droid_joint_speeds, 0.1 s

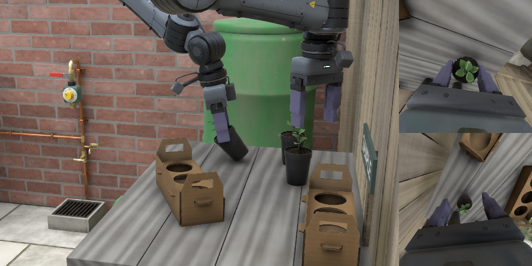R joints -11 8 -8 98 -57 -83 -35, 316 -173 162, 0 0 -100, -98 -19 0, 75. L joints -8 24 -58 91 4 -57 34, 220 73 71, 19 -8 -98, 40 92 0, 58. Torso joints 764. Base. Camera -243 -1081 439, 31 91 -28, 94 -33 0

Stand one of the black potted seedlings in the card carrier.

[0.00, 0.00, 0.00, 0.00, 0.00, 0.00, 0.00, 0.20, 0.00, -0.53, 0.74, -0.26, -0.90, -0.71, 0.01, 0.42, 0.000, 0.000, 0.000, 0.00]
